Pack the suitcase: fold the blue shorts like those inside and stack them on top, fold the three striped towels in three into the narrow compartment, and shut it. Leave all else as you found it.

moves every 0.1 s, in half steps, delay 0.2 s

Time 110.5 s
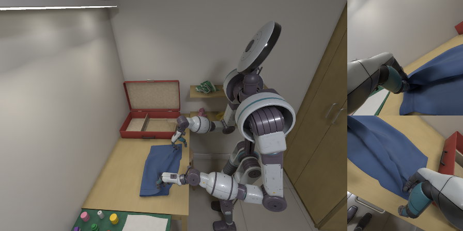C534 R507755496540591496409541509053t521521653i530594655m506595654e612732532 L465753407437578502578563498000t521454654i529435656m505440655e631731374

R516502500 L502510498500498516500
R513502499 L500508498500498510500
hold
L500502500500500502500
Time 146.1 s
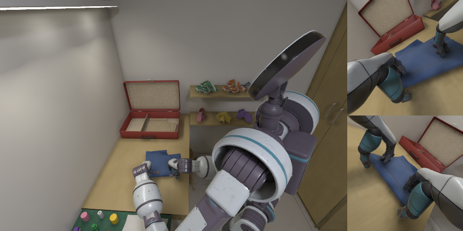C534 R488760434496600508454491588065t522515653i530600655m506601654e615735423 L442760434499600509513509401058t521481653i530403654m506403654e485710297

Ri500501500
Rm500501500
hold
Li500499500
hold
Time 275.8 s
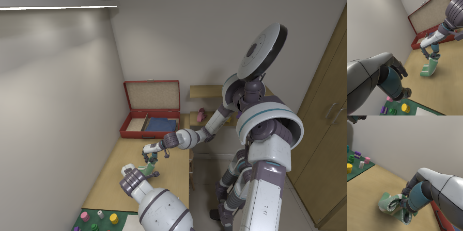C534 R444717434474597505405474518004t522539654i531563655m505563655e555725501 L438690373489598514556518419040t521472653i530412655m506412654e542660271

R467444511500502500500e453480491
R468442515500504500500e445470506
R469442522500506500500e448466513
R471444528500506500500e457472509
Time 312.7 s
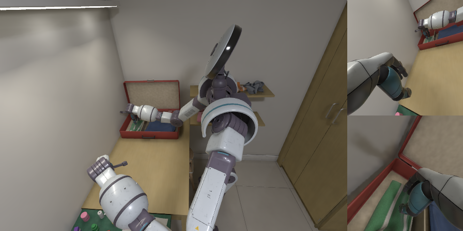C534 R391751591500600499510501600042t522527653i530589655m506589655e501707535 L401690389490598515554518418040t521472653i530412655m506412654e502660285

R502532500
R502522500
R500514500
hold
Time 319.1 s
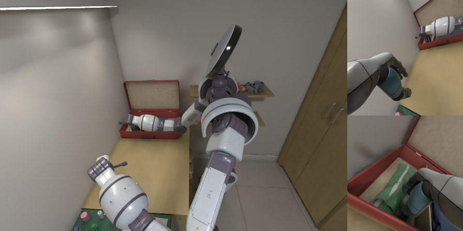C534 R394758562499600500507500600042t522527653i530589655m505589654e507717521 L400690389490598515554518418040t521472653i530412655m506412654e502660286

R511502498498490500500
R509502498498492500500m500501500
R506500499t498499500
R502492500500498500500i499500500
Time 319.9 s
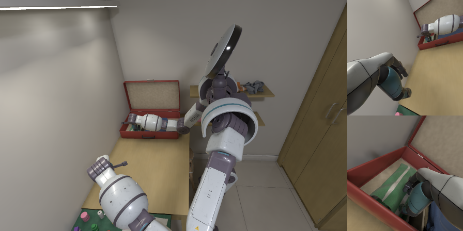C534 R397755561499600500497500600043t521527654i530589655m506590655e512718523 L400690389490598515554518418040t521472653i530412655m506412654e502660286

R496456509500502498500e484488509
R491456514500504500500e479486512
R489460520
R488466524500502500500
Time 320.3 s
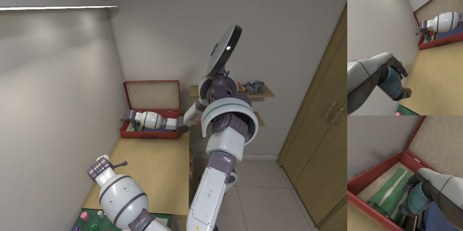C534 R396746563499600500498500600043t521527654i530589655m505590655e509716526 L401690389490598515554518418040t521472653i530412655m506412654e502660286

R489470522
R492480517500502498500
R493486511
R497492505500502500500
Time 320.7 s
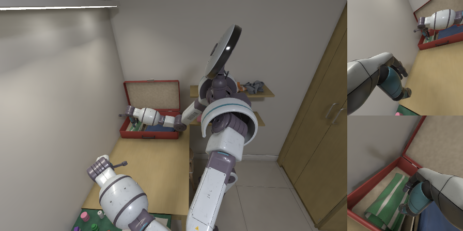C534 R394739568499600500500500600043t522527654i530589655m505590655e505713528 L400690389490598515554518418040t521472653i530412655m506412654e502660285

R500500502
hold
hold
R501484494502494502500 L498488502t500501500i500499500m500499500
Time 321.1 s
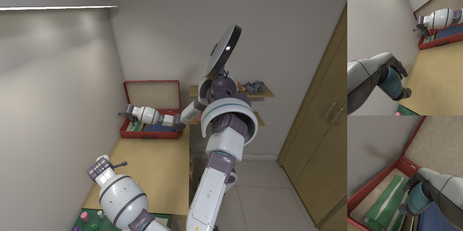C534 R393737569500600500501500600043t522527654i530589655m505590655e504712528 L400690389490598515554518418040t521472653i530412655m506412654e502660285

R505466489503488505500 L495478503500498502500
R506448481506482510500 L493472505499496504500
R508438475508476510500 L492470506499494504500
R509428471508472512500 L492466506498494502500
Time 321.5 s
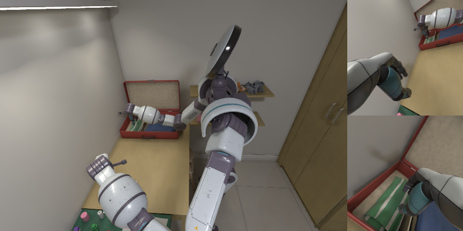C534 R393731567495600503493497600043t522527654i530589655m505590655e507714530 L399686390488598514555518418041t521473653i530411655m506411654e501659286

R509426467508472512500e532506523 L490464506498494502500
R508426463510472512500e529504525 L488464508497494503500
R507428461510470512500e525502524 L490464508497494503500
R507430459506468508500 L490464508499494504500
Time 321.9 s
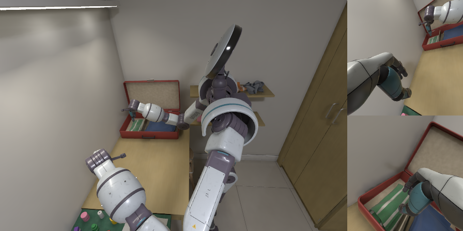C534 R395714560485599508473488595043t522527654i530589655m505590655e514715534 L397679391486598512558518421041t521473653i530411655m506411654e498657287

R508430457505468503500 L490462508499494504500
R507432452505468503500 L490464508498494502500
R505434450505468503500 L488464508498494502500
R504436448505466503500e495486521 L488464508499494504500
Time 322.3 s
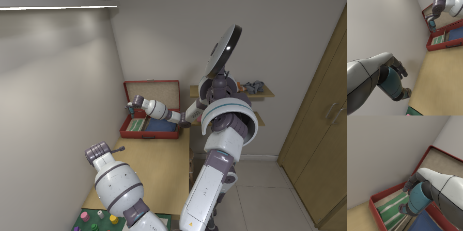C534 R396699550478597509451481585043t522527654i530589655m505590655e517714538 L395670393483598510561519423041t521473653i530411655m506411654e494656289

R504434446505466503500 L490462506499494504500
R504436444505468503500 L490464506497494503500
R504436444505468503500 L488462508497494503500
R503436441505468503500 L488464508497494503500
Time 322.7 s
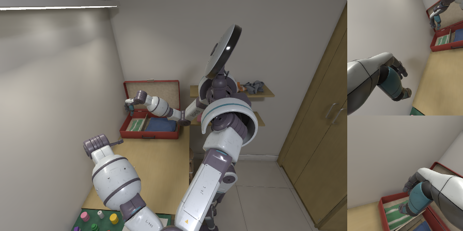C534 R397684538473596509432475569043t522527654i530589655m505590655e515712542 L393662394480598508564519426041t521473653i530411655m506411654e490654291

R499436440505466503500 L490464508497494503500
R497434440506466501500 L490464508499494504500
R497434438506468501500e463472510 L490462506500494502500
R496432436505468503500 L488462506498494502500
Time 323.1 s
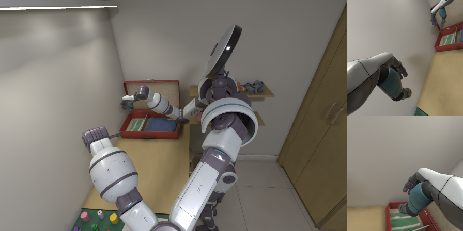C534 R397672526470595507420470552043t522527654i530589655m505590655e511709544 L390655395478597506567519428041t521473653i530411655m506411654e486653293

R494432435504466501500 L488462508497492503500
R492432435504466501500 L490462510499492504500
R491430432504468501500 L490462508499494504500
R491430430504468501500 L490464506497494503500
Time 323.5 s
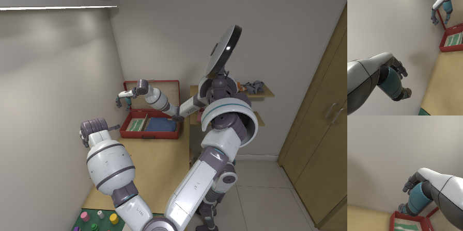C534 R396656510467594504409467526043t522527654i530589655m505590655e499700544 L388646397476597504571520432041t521473653i530411655m506411654e480650297

R491432432504468501500 L488466506497494503500
R491440439502472500500 L490468506499496504500
R492448445502476500500 L492472506500496502500
R495462458502482500500 L495478505500496502500
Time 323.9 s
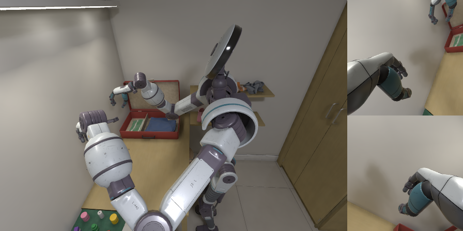C534 R395641495466594500406466503043t522527654i530589655m505590655e487691541 L385638398474596501573521435041t521473653i530411655m506411654e476647300

R496474472500488500500 L497486503
R497488487 L500494502
R499494496500498502500
hold
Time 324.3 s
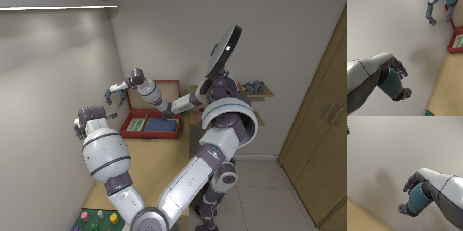C534 R394635489466594498406466494043t522527654i530589655m505590655e482687538 L384635399473596501574521436041t521473653i530411655m506411654e474646301

hold
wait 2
R498500500 L498500500
R496500501 L496502499
hold
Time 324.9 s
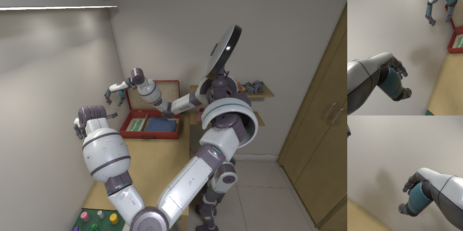C534 R394635489465594498407465493043t522527654i530589655m505590655e482687538 L384635399473596501574521436041t521473653i530411655m506411654e474646301

hold
hold
B499500499
B495503492
B486507478
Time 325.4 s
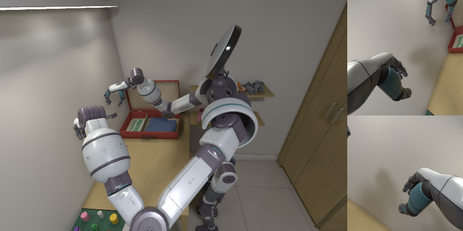C534 R393635489465594498407465494043t522527654i530589655m505590655e482687538 L384635399473596501574521436041t521473653i530411655m506411654e474646302

B476513463
B467518450
B461522440
B457525433
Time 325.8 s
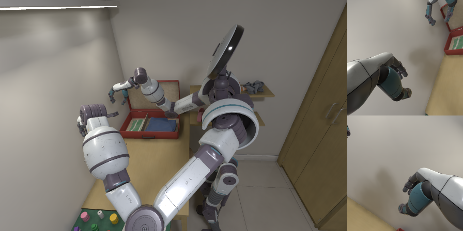C534 R404636498466594501406466501043t522527654i530589655m505590655e501687540 L387636409474596503568521430041t521473653i530411655m506411654e469646305

B455527429
B455526429
R497500497 B458524434
B464521442
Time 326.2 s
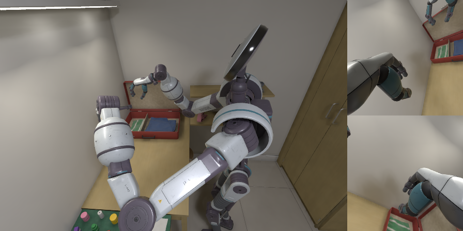C534 R438635515466594508409465520043t522527654i530589655m505590655e542687536 L404635432474596508553521418041t521473653i530411655m506411654e461646314

B470517453
B478512466
B488507481
B497502492
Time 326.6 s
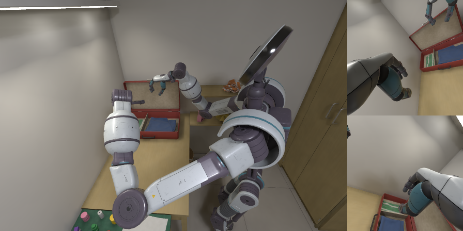C534 R467634523467593513413464535043t522527654i530589655m505590655e570687528 L420635447476596513538521410041t521473653i530411655m506411654e457646321

B499498493
L496504507498500500500 B497496485
B494495474
L508492500 B492494465
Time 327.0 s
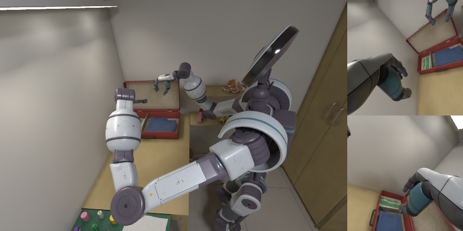C534 R472635526468594515414465538043t522527654i530589655m505590655e575687528 L421636451477596513535521409042t521473653i530411655m506411654e455646325

B489493457
B487491449
B486490442
L502500502 B485489436
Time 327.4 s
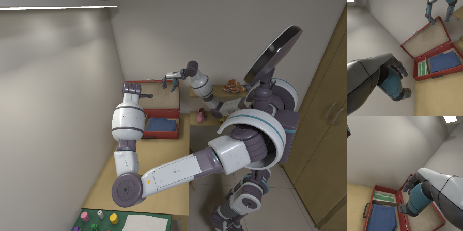C534 R489635538470594518418465546043t522527654i530589655m505590655e590687530 L432635468477596515526521406042t521473653i530411655m506411654e453646337

B484489431
B483488427
B482487423
B481487421
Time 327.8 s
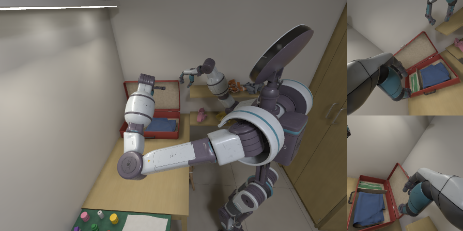C534 R530635558474594524430465563043t522527654i530589655m505590655e632687527 L459635503481596519505521402042t521473653i530411655m506411654e452646375

B480487419
B481486419
B481486420
B481487422
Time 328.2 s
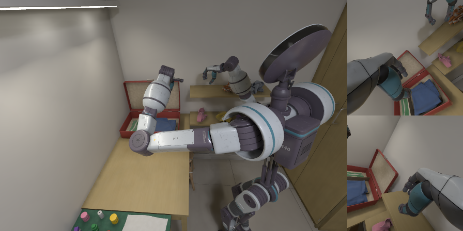C534 R580635569481594529448465578043t522527654i530589655m505590655e672687515 L498635532487596523481521404042t521473653i530411655m506411654e460646411

B482488424
B483488428
B484489433
B486490439
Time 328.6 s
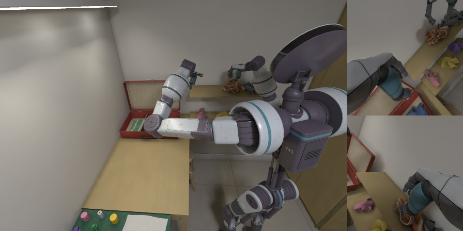C534 R630635568488594533467465588043t522527654i530589655m505590655e706687494 L542635552492596526459520411042t521473653i530411655m506411654e475646442

B488491446
B489492453
B491493461
B493494469
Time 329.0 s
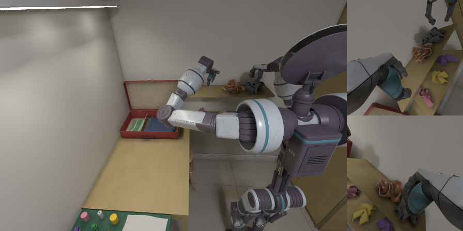C534 R667635559494594535484465592043t522527654i530589655m505590655e727687474 L577635559497596527444521420042t521473653i530411655m506411654e491646462

B495496478
B497498487
hold
hold
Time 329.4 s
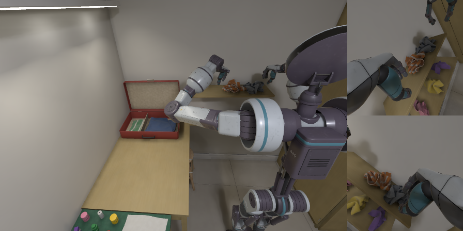C534 R684635553497594535492465593043t522527654i530589655m505590655e735687465 L594635560499596527437521425042t521473653i530411655m506411654e498646469

hold
hold
hold
hold
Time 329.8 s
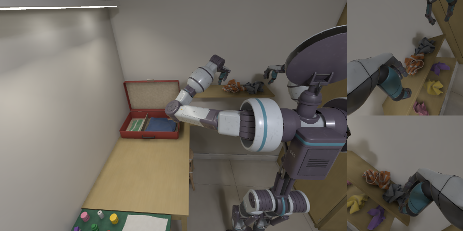C534 R683635553497594535492465593043t522527654i530589655m505590655e735687465 L594635560500596527437521425042t521473653i530411655m506411654e498646469

Lt500503500i499496500m500502499
Lt500513502i498485502m500515490
Lt500523502i495473501m501530470
Lt500533499i493471499m502529453
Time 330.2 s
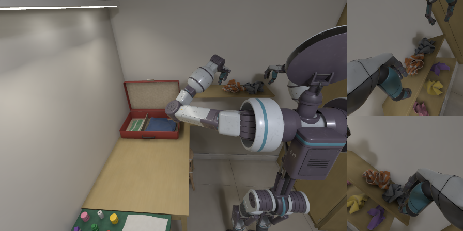C534 R684635553497594535492465593043t522527654i530589655m505590655e735687465 L594635560500596527437521425043t521474653i529409655m506412654e498646469

Lt501525498i494475496m501519456
Lt501519496i497485496m500505473
Lt500509498i498493498m501502486
Lm501501493
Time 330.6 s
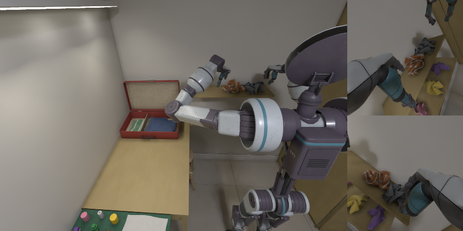C534 R684635553497594535492465593043t522527654i530589655m505590655e735687465 L594635560500596527437521425077t521508654i522375654m508445603e498646469

Li499499500
Rt500502500i500499500m500499500 Lt500499500i500501500
R500500502t500503500 L503500503500504500500t500496501i500504501m500500499
R497498505498500500500t500506499i500496499m500498499 L507500506502508502500t500493501i500506501
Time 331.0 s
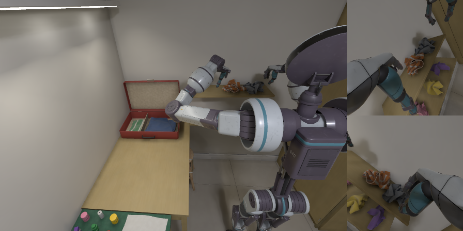C534 R684635553497594535492465593043t522527654i530589655m505590655e735687465 L594635560500596527437521425085t521514652i521370653m509446594e498646469

R495500513496500499500t500501500i500498500m500498500 L510504512501512504500t500491501i500506500
R492504519496502499500 L513508517501516504500t500489500i500506499
R491510521494502501500 L516514520501520506500t500489500i500507499
R491510521494500501500 L518516522503522507500t500489500i500508499
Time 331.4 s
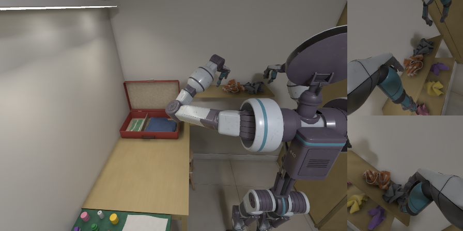C534 R683635554498594534492466594036t522531653i530586654m505588654e734686466 L595635562499596528433520429073t522507653i522380656m509446593e500646470

R491510523494500501500 L519514523503522507500t500489500i500509500
R491510523494502499500 L519514523503522507500t500489500i500511500
R491510523494502499500 L518514522503524507500t500489500i500511500
R491510523494500501500 L518514522503524507500t500489500i500511500
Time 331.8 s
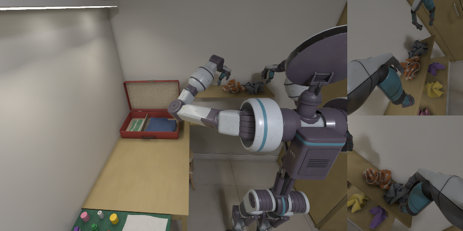C534 R681637558498596529493471595037t522529653i530587655m505587655e731684469 L599638566499596529421517441054t522493653i522391654m509446593e504647474

R491510523494500501500 L519514523501522504500t500490500i500511500
R491510523494502499500 L519514523501522504500t500491500i500505500
R491510523494502499500 L518516522503524507500t500498500i500505500
R491510523494500501500 L518516522503522507500t500498500
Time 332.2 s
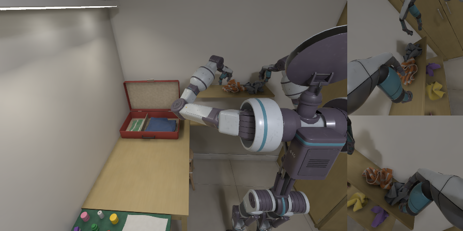C534 R679640564498597524493476597037t522529653i530587655m505587655e728682472 L604642572500595531411514458032t522479653i522406655m509446593e510648479

R491508523494500501500 L518514522503522507500t500501500i500502500
R491510523494502499500 L520514521503522507500t500494499i500507499m500500498
R491510523494502499500 L519514523503522507500t500499500i500501500m500499500
R491510523494500501500 L518514522501522506500t500498500i500502500
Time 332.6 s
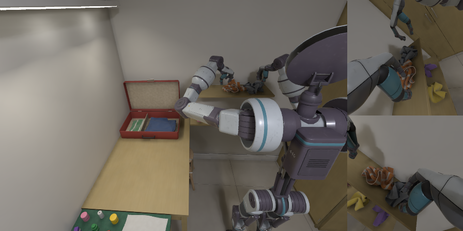C534 R677642568499598519494481598037t522529653i530587655m505587655e726680474 L607645576500595532404510472029t521476653i522409655m509446593e515648482

R491510523494500501500 L518514522501524506500t500501501i500497501m500500501
R493510523494502501500 L518514522503524507500i500499500
R493510521496502499500 L518514520503520507500i500499500
R492508517496500499500 L515512518503518507500
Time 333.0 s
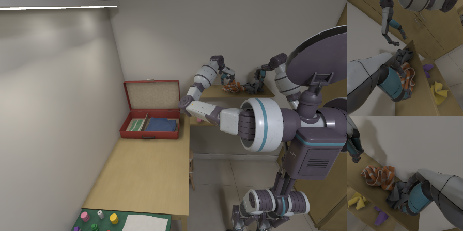C534 R675644573499599513495487599037t522529653i530587655m505587655e722677478 L612648582502594533400505492026t521474653i522410655m509446593e523647488

R493506513496500499500 L513508513501514504500
R496502509 L508506510501510504500
R499502506
R500500502500500500500 L502500502
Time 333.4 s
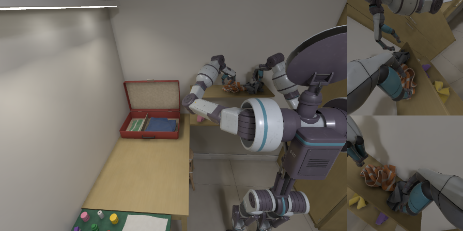C534 R674646577500600509495491599037t522529653i530587655m505587655e720675480 L615651586502594534400501504026t521475654i522410655m509446593e529646492

L500498500500500500500
hold
R500502500
hold
